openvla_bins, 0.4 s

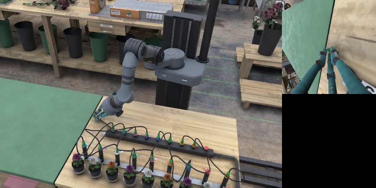R -259 132 1460, -62 43 66, 67 -16 73, 15. Base. Camera 1861, 2 -78 -63

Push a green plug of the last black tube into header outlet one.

115 141 110 129 85 93 1 128 128 128
